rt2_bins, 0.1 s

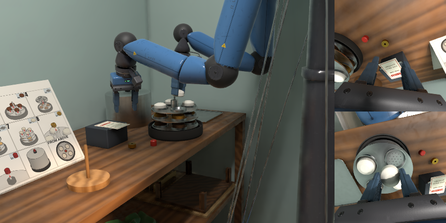R 386 -129 183, 11 2 -99, 26 96 5, 42. L 518 95 164, 17 -22 -96, 81 59 0, 52. Base. Camera 55 1144 398, 28 -94 -22, -96 -28 -4

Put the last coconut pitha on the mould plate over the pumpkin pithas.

0 127 131 121 126 132 128 145 128 128 128 128 128 128 113 128 128 128
